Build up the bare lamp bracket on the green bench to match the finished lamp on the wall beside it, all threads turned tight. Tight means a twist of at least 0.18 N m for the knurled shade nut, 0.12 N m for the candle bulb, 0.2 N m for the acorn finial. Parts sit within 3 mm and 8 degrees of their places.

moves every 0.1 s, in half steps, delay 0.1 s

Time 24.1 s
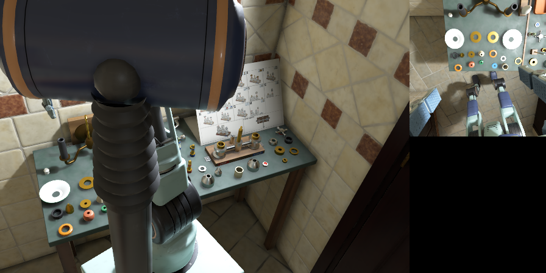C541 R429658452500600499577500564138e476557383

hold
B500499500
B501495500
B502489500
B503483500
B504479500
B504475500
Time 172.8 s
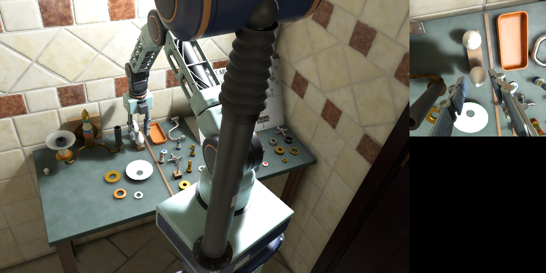C541 R459741519500600499585500552044e488604472

R500526500502500501485
R500512500
R500506500
hold
hold
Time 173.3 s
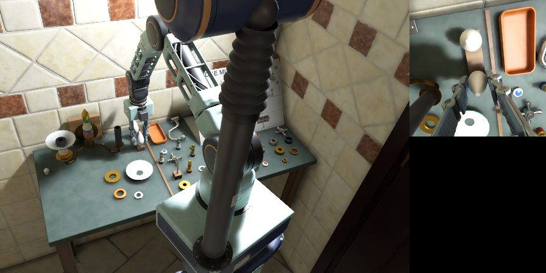C541 R459746519500600500585500552033e487606473

R500484500
R500464500500496500500
R500436500500478500500
R500416500500456500500
R500404500498432499500
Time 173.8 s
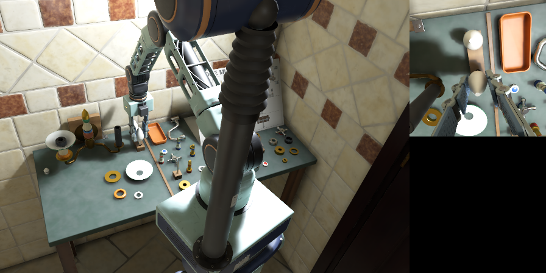C541 R459736519500600500579500562033e491597470

R500402500498414499500
R500402500498406499500
R498404499500404500500
R484410491500404500500
R466416483500404500500
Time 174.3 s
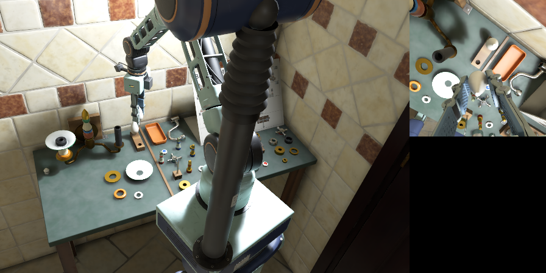C541 R458710519499600500508500600033e503584465

R444438473501406498500
R427458463500404500500
R416480457498404499500
R413492455500404500500
R410498456500404500500
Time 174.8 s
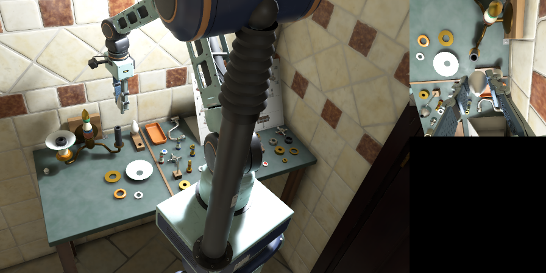C541 R441697510501600499427501568033e501584464

R412498457500404500500
R412498457499406502500
R413498455501404503500
R411500454501404503500
R413502455499404502500
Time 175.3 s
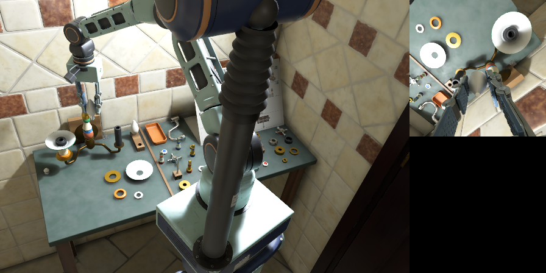C541 R417696497501600499401501485033e490593465

R415512456500404500500
R420524459502406501500
R437540469501416503500
R460548482499430502500
R480544491499452502500
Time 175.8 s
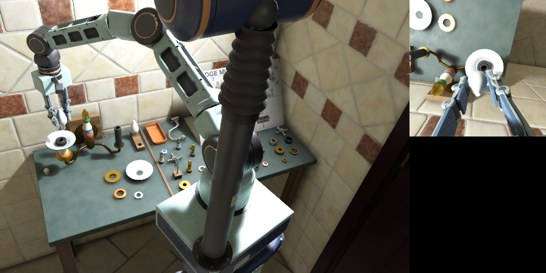C541 R397703487501600499445500417033e477607466

R493532496501474503500
R501516498502488501500
hold
hold
R500500500
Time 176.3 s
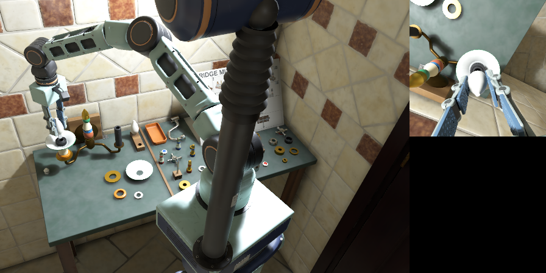C541 R396708486500600500461500408033e476609466

R499504502
R499510502
R500512500
R500510500
R500510500
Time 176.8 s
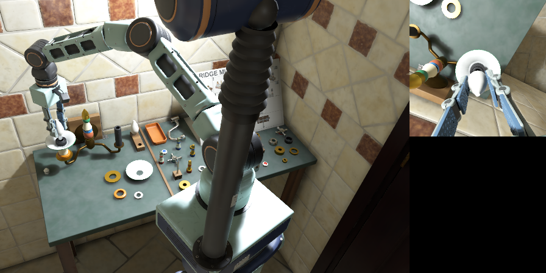C541 R396711486500600500461500408033e476611467

R500512500
R500512500
R500512500
R500512500
R500500500
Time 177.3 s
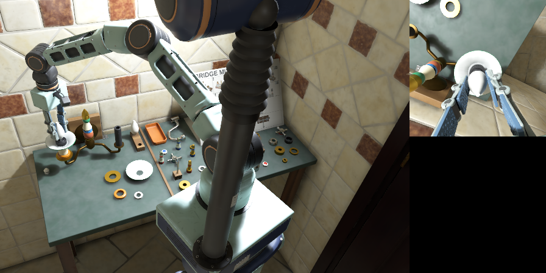C541 R396713486500600500461500408033e475612467

hold
hold
hold
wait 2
R500500500500504500500
R500500500500530500500
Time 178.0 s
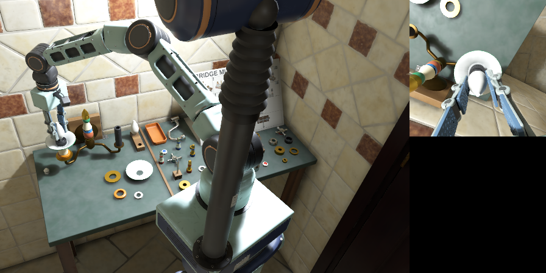C541 R396713486500600500460500408033e475612467

R500500500500558500500
R500500500500586500500
R500500500500606500500
R500500500500616500500
R500500500500618500500
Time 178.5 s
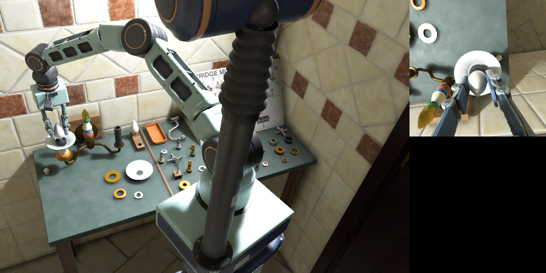C541 R396713486501600500406500466033e473609463

R500500500500616500500
R500500500500616500500
R500500500500616500500
R500500500500616500500
R500500500500616500500
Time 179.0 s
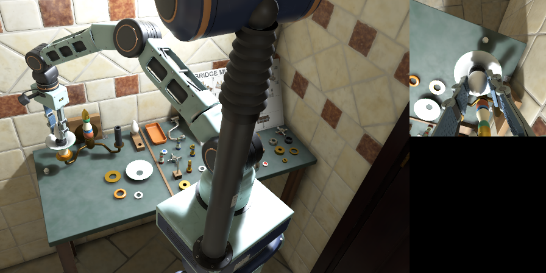C541 R396713486500600499426501568033e469605457

R500500500501616498500
R500500500501616498500
R500500500500616500500
R500500500500616500500
R500500500500616500500
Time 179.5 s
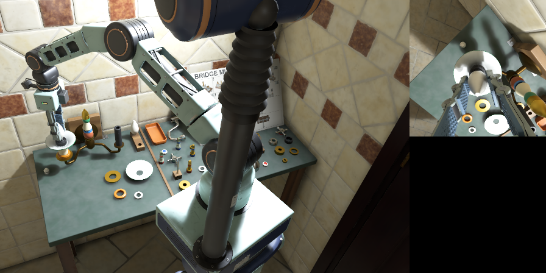C541 R396713486500600499526501597033e465603451

R500500500500614500500
R500500500500616500500
R500502500500618500500
R500502500500616500500
R500502500500616500500
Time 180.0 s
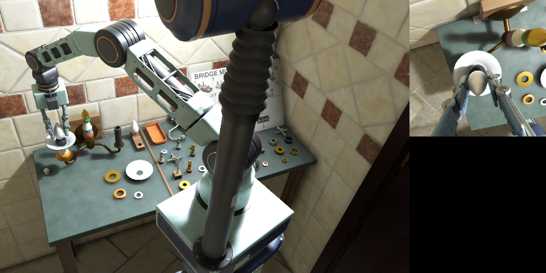C541 R396714486500600500597500523033e461603444

R500502500500616500500
R500502500500616500500
R500502500500618500500
R500502500500616500500
R500502500500616500500
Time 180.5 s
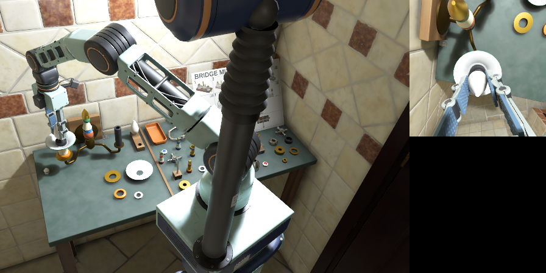C541 R396714486500600499566500425033e457604438

R500502500501616498500e489506482
R500502500501616498500
R502502501500616500500
R502502501500612500500
R500502500500598500500
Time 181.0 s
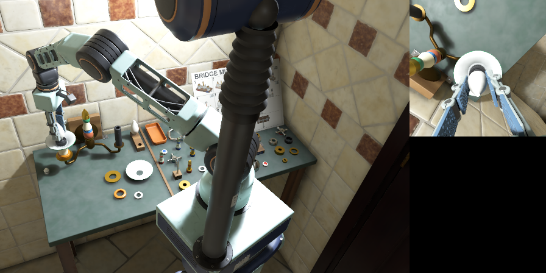C541 R395714486500600500466500406033e454606432

R500500500500576500500
R500500500500542500500
hold
hold
R500500500498500499500
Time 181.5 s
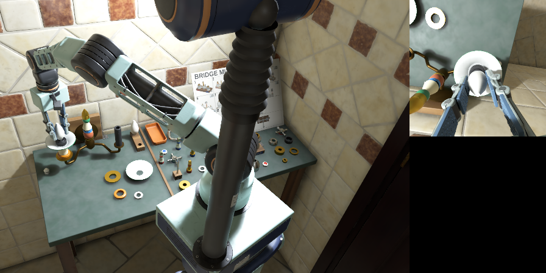C541 R395714486500600500435500424033e452607430

hold
hold
R502502501500504500510e494506490
R500502500500502500508e492508486
R500502500500476500500e497504494
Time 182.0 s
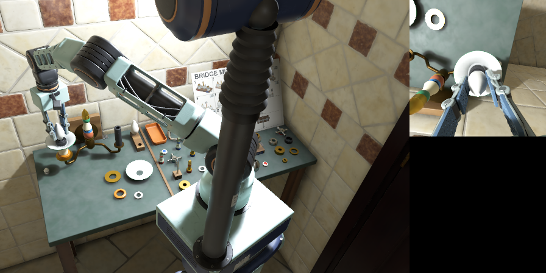C541 R396714486501600499434500425041e451608429

R499498502500442500500
R501498503500412500500
R500498500499394502500
R501500498499388502500
R498500499500386500500
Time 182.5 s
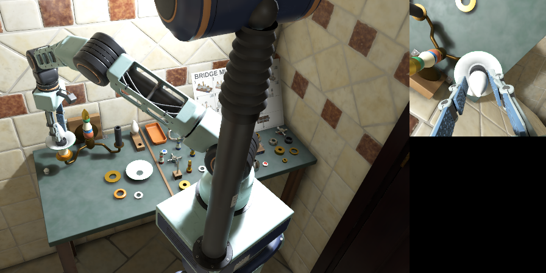C541 R396714486500600499508499400041e454606433

R497500501502382501500
R500500500500384500500
R503500499500384500500
R500500500500382500500
R500500500500386500500
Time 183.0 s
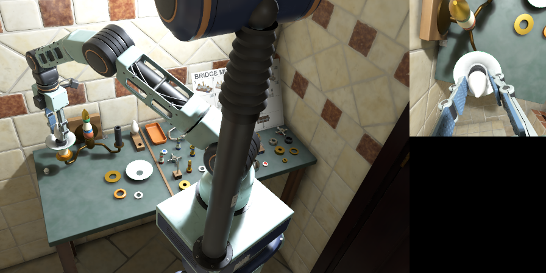C541 R396714486500600500592500461041e458604439

R500500500500384500500
R500500500500386500500
R500500500500384500500
R500500500500384500500
R500500500500386500500
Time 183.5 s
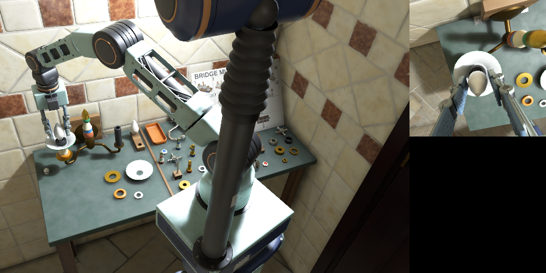C541 R396714486500600500578500563041e462603446

R500500500500384500500
R500500500500384500500
R500500500500382500500
R500500500500384500500
R500500500500384500500
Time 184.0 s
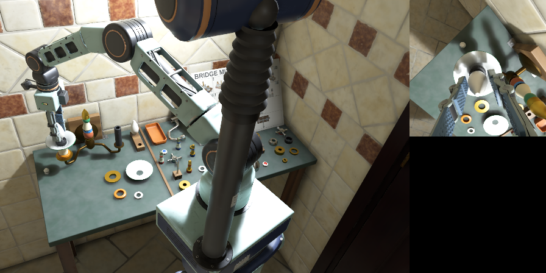C541 R396714486500600500480500598041e466604452

R500500500500384500500
R500500500500384500500
R500500500500384500500
R500500500500384500500
R500500500500384500500
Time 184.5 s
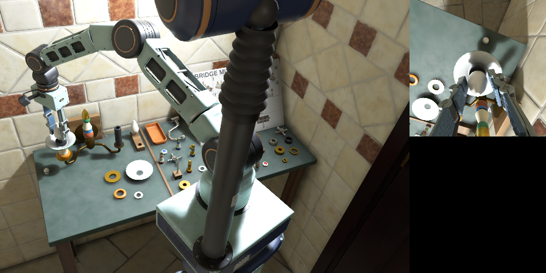C541 R396714486500600499404501529041e470606458

R500500500500384500500
R500500500500386500500
R500502500500384500500
R500500500499388502500
R500500500499404502500
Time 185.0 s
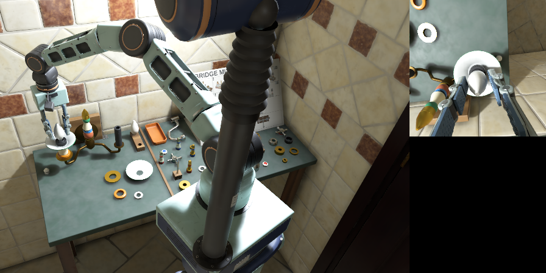C541 R396714486501600499429500430041e473610464

R500500500502424501488
R500500500502454501500
R500500500500486500500
R500500500500524500500
R500500500500558500500
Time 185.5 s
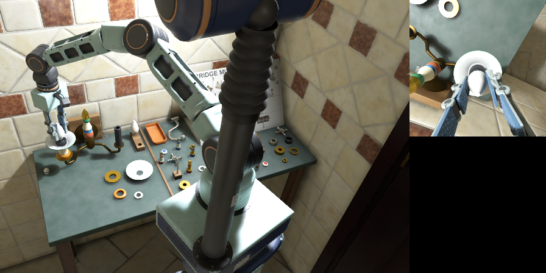C541 R396714486500600500453500412033e474610465

R500500500498586499500
R500500500498606499500
R500500500500614500500
R500502500500614500500
R500502500500618500500
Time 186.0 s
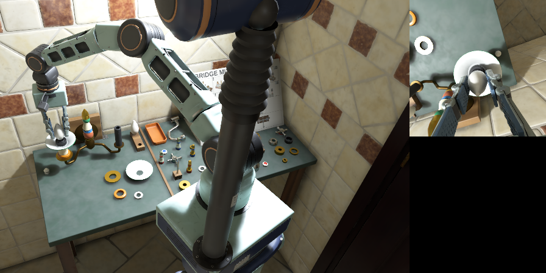C541 R396714486500600499401500487033e471607460

R500502500500616500500
R500502500500616500500
R500502500500616500500
R500502500501618498500
R500502500501618498500
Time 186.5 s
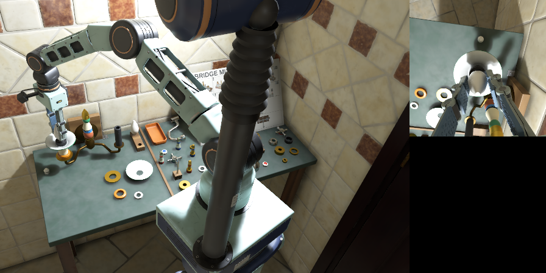C541 R396714486500600499443501582033e467604454

R500502500500616500500
R500502500500614500500
R500502500498616499500
R500502500498616499500
R500502500500616500500
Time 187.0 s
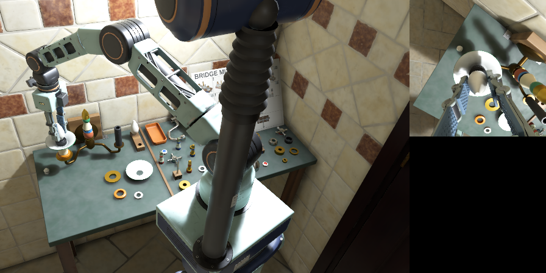C541 R396714486500600499545501589033e463603448

R500502500500618500500
R500502500498616499500
R500502500500616500500
R500502500500616500500
R500502500500618500500
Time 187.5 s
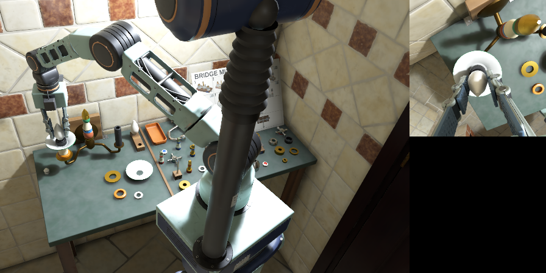C541 R396714486500600499600500502033e459604441

R500502500500618500500
R500502500501614498500
R500502500501614498500
R502502501500614500500
R502502501500616500500
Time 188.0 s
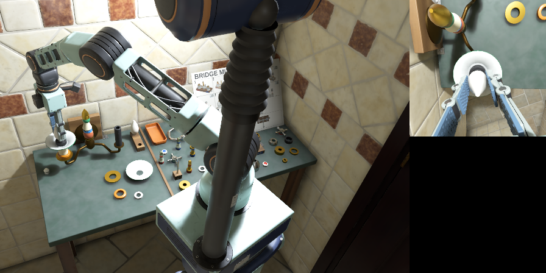C541 R395714486500600500548500412033e455605435

R500502500498616499500
R500502500498616499500
R500502500498612499500
R500502500500596500500
R500502500500574500500
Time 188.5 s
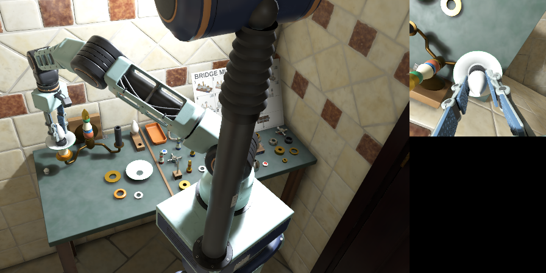C541 R395714486500600499450499413033e452608429

R500502500500542500500
R500500500500514500500
hold
hold
R500502500500502500510
R500502500500500500508
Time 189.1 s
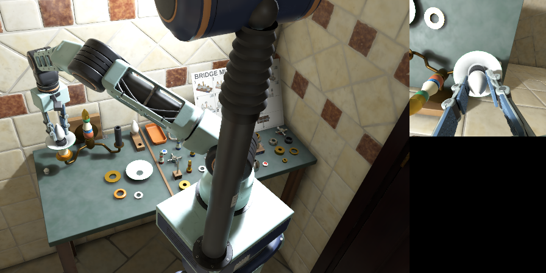C541 R395715486500600500434500425033e451609428

R500500500500474500500
R502500501500442500500
R502500501500412500500
R500500500500394500500
R498498499500384500500
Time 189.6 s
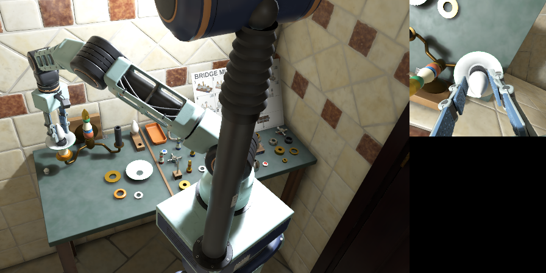C541 R396715486500600499477499403041e453607432

R500500500500380500500
R499500502500380500500
R499498502500382500500
R500498500500382500500
R500500500500382500500
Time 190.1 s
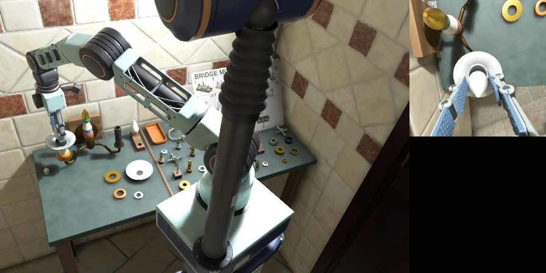C541 R396715486500600499577499436041e457605438

R500502500500382500500
R500500500500380500500
R500500500499382502500
R500500500499382502500
R500500500500382500500
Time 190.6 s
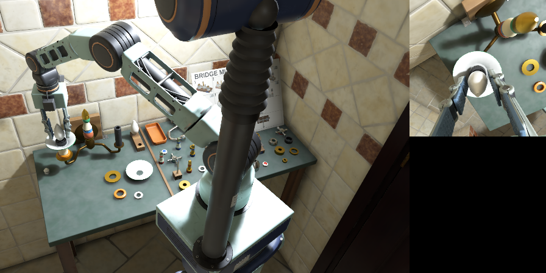C541 R396715486500600499592500540041e461603445

R500500500500382500500
R500500500500384500500
R500500500500382500500
R501500498500380500500
R500500500500382500500
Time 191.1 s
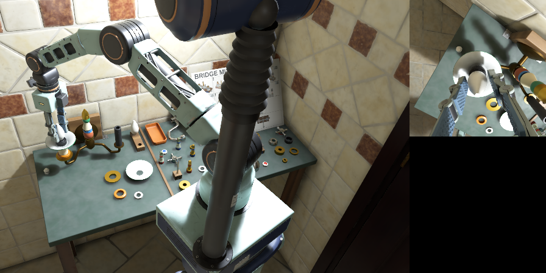C541 R396715486500600499506501600041e465604451

R500500500500382500500
R500500500500382500500
R500500500500382500500
R500500500500380500500
R500500500500382500500
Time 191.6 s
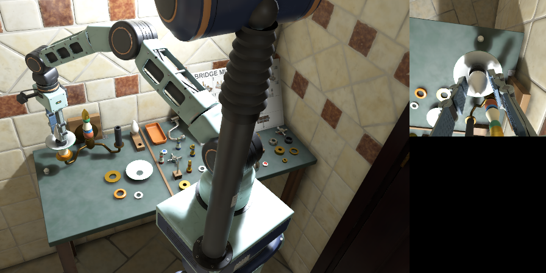C541 R396715486501600499413501550041e469606457

R500500500499382502500
R500500500499382502500
R500502500500384500500
R500500500500400500500
R500500500500422500487
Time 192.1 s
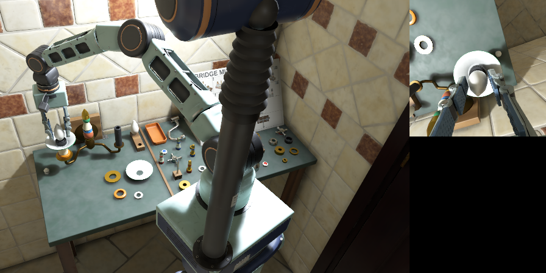C541 R396715486501600499415500447041e472609463

R502500501502454501500
hold
R500500500500522500500
R500500500498554499500
R500500500500582500500
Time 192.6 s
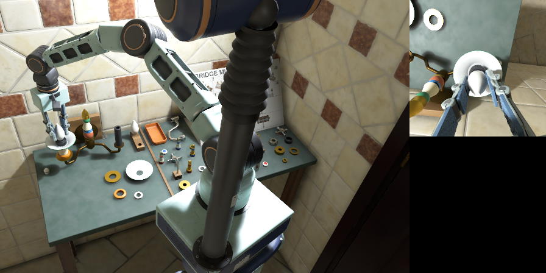C541 R396715486500600499425500434033e473609463

R500500500500602500500
R500500500500610500500
R500500500500608500500
R500500500500608500500
R500500500500608500500
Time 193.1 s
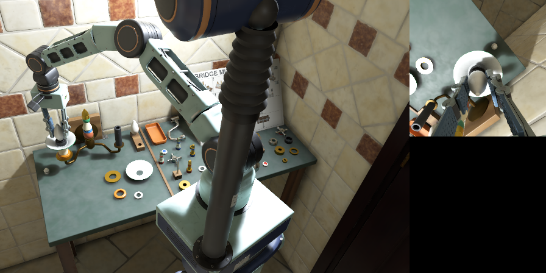C541 R396715486500600499403500523033e469606458

R500500500500610500500
R500500500500610500500
R500502500500608500500
R500502500500608500500
R500502500500610500500
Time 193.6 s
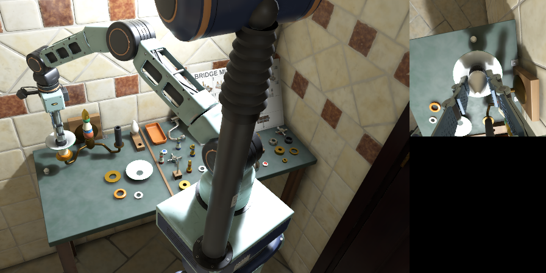C541 R396715486500600499468501595033e466604452

R500502500498610499500
R500502500498608499500
R500502500498608499500
R500502500498610499500
R500502500500610500500
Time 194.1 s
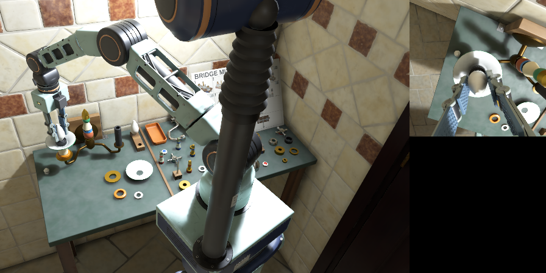C541 R396715486500600499564500577033e462604446

R499502502500610500500
R499502502500610500500
R499502502500608500500
R500502500500608500500
R500502500500608500500
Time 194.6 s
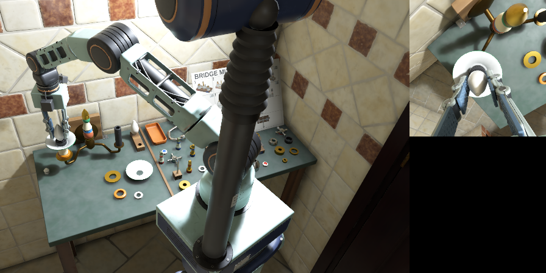C541 R396715486500600499599500485033e458604440

R502502501500610500500
R502502501501608498500
R502502501501606498500
R502502501500600500500
R502502501500590500500
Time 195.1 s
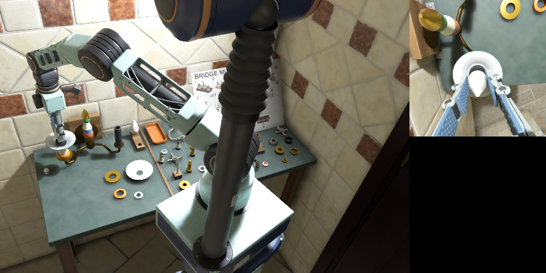C541 R395715486500600500540500409033e454606434

R502502501498574499500
R502502501498564499500
R500500500501554498500
R500500500501544498500
R500500500500526500500
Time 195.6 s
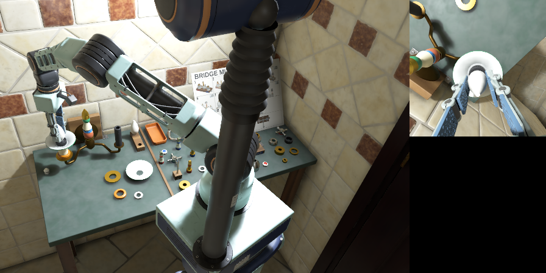C541 R395715486500600500481500402033e452608431

hold
hold
R499500502500502500510
hold
hold
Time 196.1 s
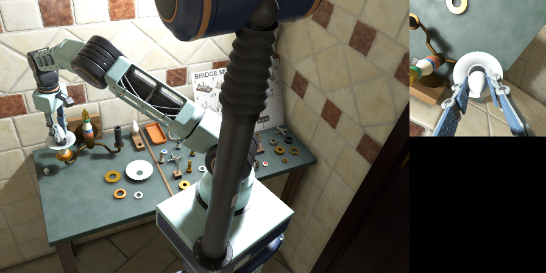C541 R396715486500600500473500404035e452608431

hold
R501498498
R501482498
R500464500
R503444499
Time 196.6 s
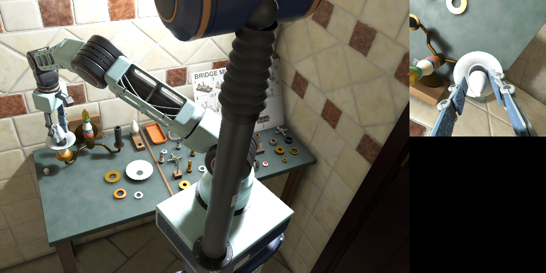C541 R395713486500600500473500404043e453606430

R508432498500498500500
R524444495500482500500
R542474492498462499524
R561510486498440499500
R578542485500422500500
